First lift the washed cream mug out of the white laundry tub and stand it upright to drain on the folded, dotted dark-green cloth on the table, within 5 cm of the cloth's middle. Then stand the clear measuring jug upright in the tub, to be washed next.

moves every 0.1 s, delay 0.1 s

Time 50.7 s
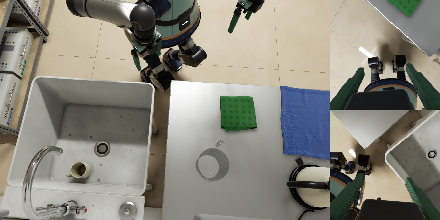C573 R488690356500600499425500434080e432658392 L572685391500600500425500434080e576659454

hold
R495505496499502499500e493508495
R488514490497505498495e482518489
R480523482496509497500
R474529477495511496496
R470533474493512496500
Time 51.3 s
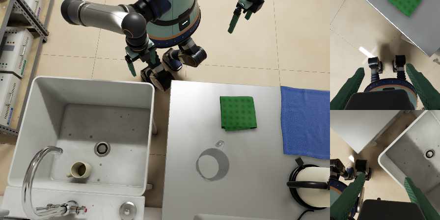C573 R481697350504600495418500442071e426664389 L572685391500600500425500434080e576659454

R468534473492513496497
R468534473492514496500e472540500
R469534473492514497497e477530509
R469534473492513498500e480524514
R467534473492513498496e482521517
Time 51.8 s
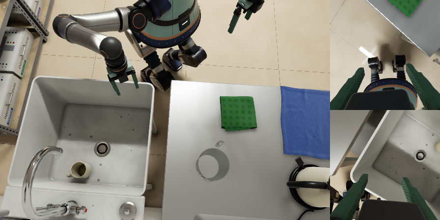C573 R465716335508597479407500464065e410684388 L572685391500600500425500434080e576659454

R466534473492513498500e486513520
R466533473492514499497
R467533473492514499500
R466534473491513500496
R466533474491513500500
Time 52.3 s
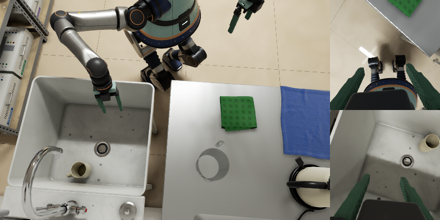C573 R447735320505593463401501488054e403691398 L572685391500600500425500434080e576659453

R466532474491514500497
R466532473491514501500
R465533473491513501497
R465533474491513501500
R464533474491514502496
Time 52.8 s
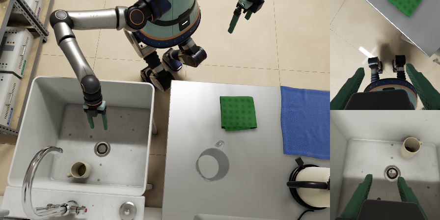C573 R429754305494586449401500513048e401693400 L572685391500600500425500434080e576659453

R465532474492514503500
R464533474492514503497e503514481
R464533473491514503500
R464533473491514503497
R465532475492513504500
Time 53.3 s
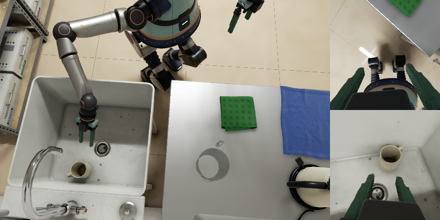C573 R410772291476576440407500537038e403699391 L572685391500600500425500434080e576659454

R466530476493513504500
R470526480494512504500
R476520484495509504500
R484511490496506502500
R492505496498503501497
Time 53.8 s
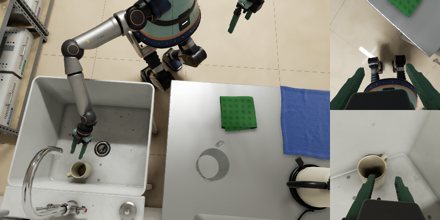C573 R395786280460568438416500555038e409709378 L572685391500600500425500434080e576659454

R498500500499501501497
hold
R499500500500500500500
hold
R500500500
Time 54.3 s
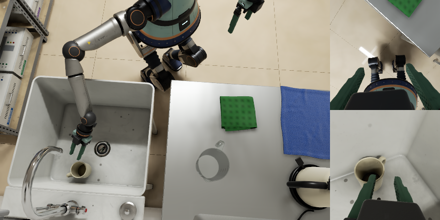C573 R394787279458567438417500556035e410710377 L572685391500600500425500434080e576659454

hold
hold
R499501498
R497509491
R495517484
R492524480
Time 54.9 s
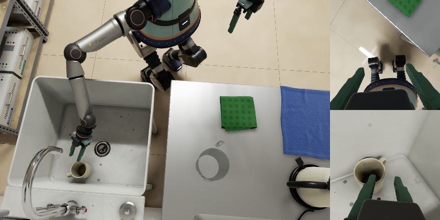C573 R393789277459567438417500556035e411711375 L572685391500600500425500434080e576659454

R490526478
R491525481
R492523485
R493518489
R494513492
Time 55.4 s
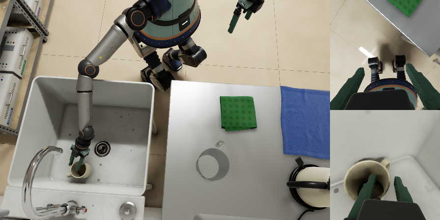C573 R389803267459567438417500556035e421725365 L572685391500600500425500434080e576659454

R496507495
hold
hold
R505506499501499500465
hold
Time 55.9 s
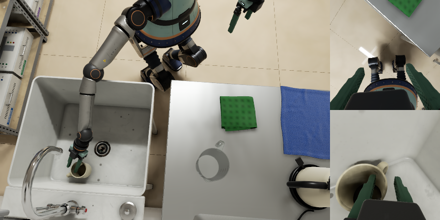C573 R386803265458566438417500556035e425730363 L572685391500600500425500434080e576659454

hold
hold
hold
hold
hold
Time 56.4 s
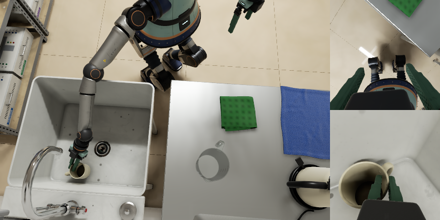C573 R386803265458566438417500556012e425730363 L573685391500600500425500434080e576659454

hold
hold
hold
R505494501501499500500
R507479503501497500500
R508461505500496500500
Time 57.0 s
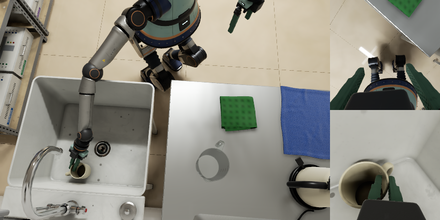C573 R387803265459567438417500556012e424728364 L572685391500600500425500434080e576659454

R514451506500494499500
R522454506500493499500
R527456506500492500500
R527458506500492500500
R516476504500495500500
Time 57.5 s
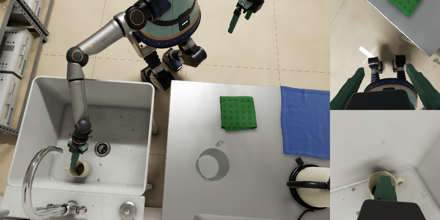C573 R397779269466567434411500546000e412712374 L572685391500600500425500434080e576659453

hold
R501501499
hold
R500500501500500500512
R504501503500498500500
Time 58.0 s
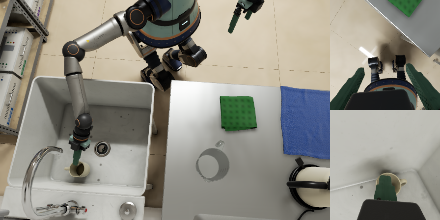C573 R401773270469567432409500542000e410710377 L572685391500600500425500434080e576659454

R508503505500497500527
R508514504500496500500
R507528503500495500519
R506532502500495500500
R503525502500496500500
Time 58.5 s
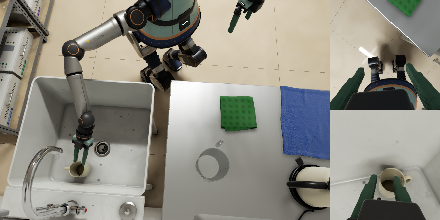C573 R404779271473567431407500536036e410710377 L572685391500600500425500434080e576659454

R502514501
hold
hold
hold
R497509494
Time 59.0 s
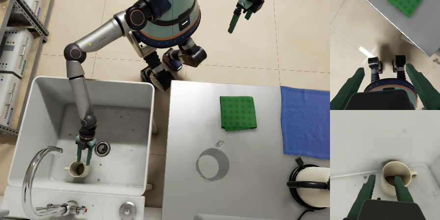C573 R405786272476567430406500533037e411711375 L572685391500600500425500434080e576659454

R495519486
R495526482
R494526482
R494524483
R495521485
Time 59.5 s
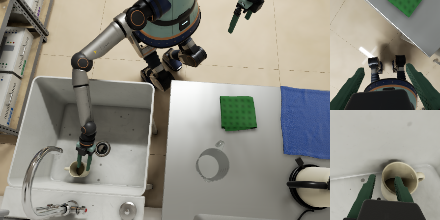C573 R403796265476567430406500533037e417720368 L572685391500600500425500434080e576659454

R496516489
R497512491
R498506495
hold
R500500500
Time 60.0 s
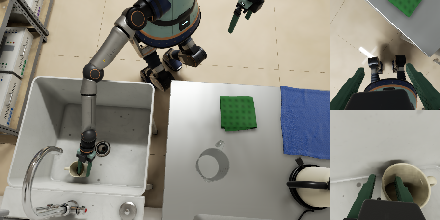C573 R401804259476567430406500533037e425729363 L572685391500600500425500434080e576659454

R501500500500500500464
hold
hold
hold
hold
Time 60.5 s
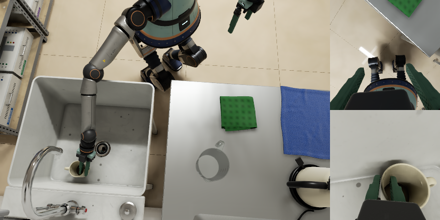C573 R401804259475567430406500533014e425729363 L572685391500600500425500434080e576659454

hold
hold
R500501499
hold
hold
